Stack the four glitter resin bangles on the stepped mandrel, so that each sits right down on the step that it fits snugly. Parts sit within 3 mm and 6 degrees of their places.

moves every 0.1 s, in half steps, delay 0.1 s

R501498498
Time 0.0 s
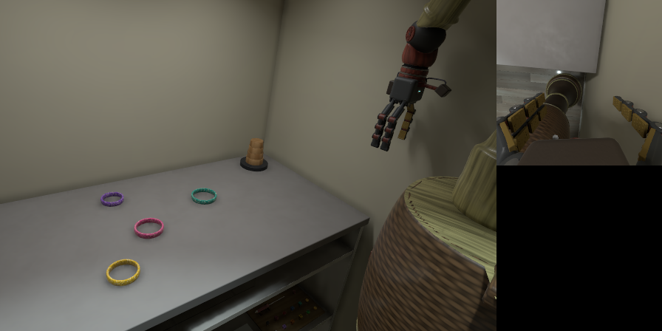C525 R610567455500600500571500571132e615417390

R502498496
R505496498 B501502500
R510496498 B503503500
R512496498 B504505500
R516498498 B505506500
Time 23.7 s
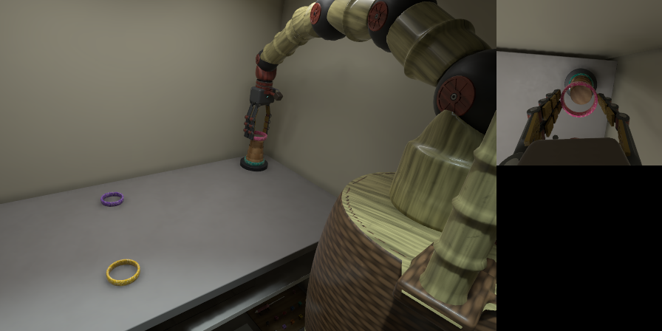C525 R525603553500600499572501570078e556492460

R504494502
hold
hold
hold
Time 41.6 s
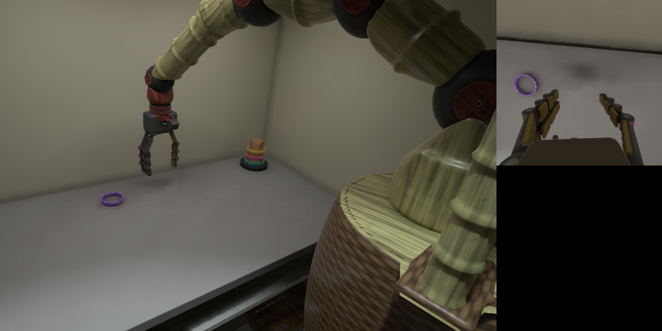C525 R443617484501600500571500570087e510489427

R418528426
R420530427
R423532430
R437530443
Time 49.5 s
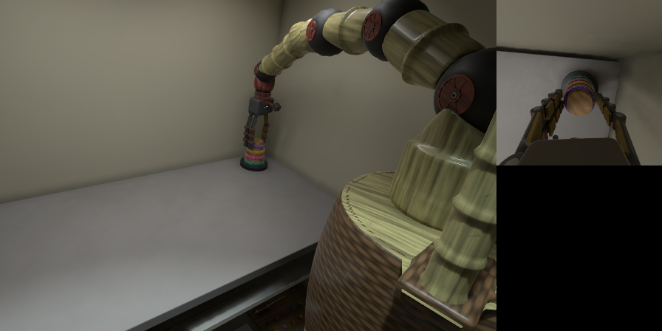C525 R524613554500600500571500570071e556501462

R503422493
R511402485
R522394473
R534404460
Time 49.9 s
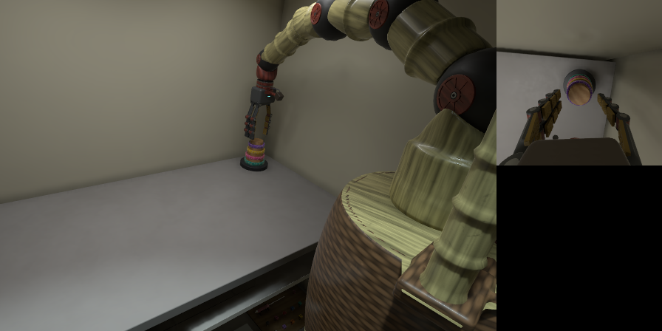C525 R525600553499600501571500570083e557489460

R537428459
R529454467
R515480480
hold
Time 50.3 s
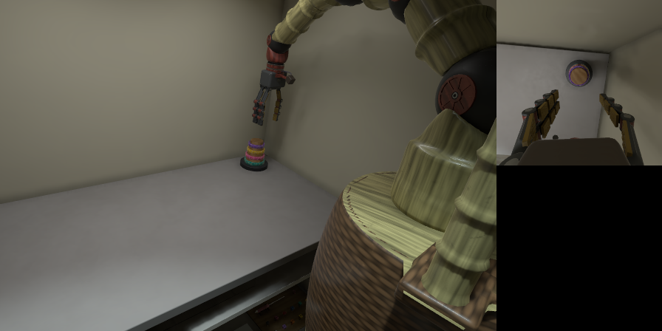C525 R532585546499600501571500570087e561472454

R499498497
hold
hold
hold
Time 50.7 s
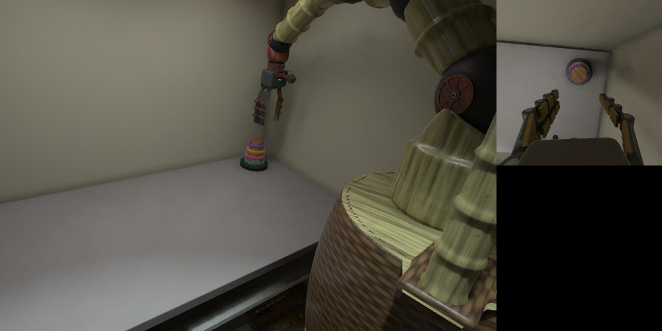C525 R532585546499600500571500570087e561471454

hold
hold
hold
hold
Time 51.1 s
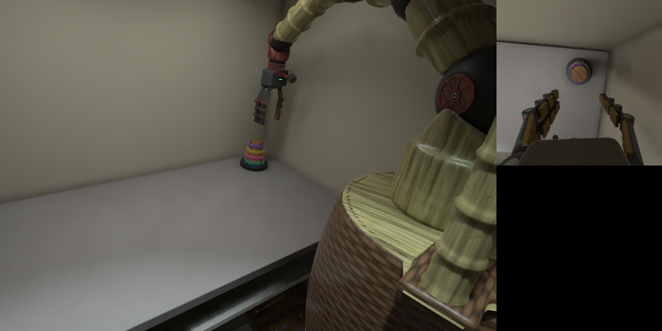C525 R532585546499600500571500570087e561471454

hold
hold
hold
hold
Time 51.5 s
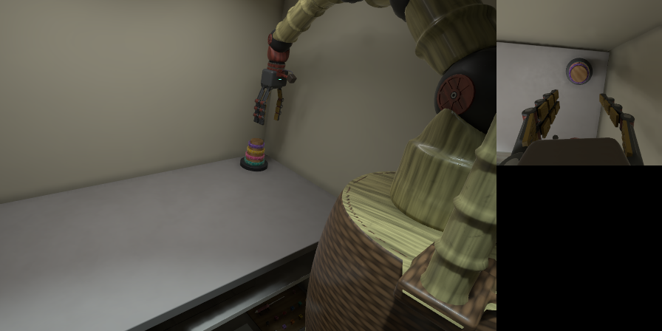C525 R532585546499600500571500570087e561471454

hold
hold
hold
hold
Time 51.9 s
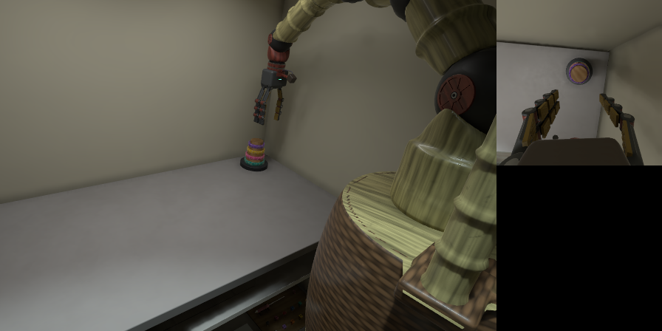C525 R532585546499600500571500570087e561471454

done
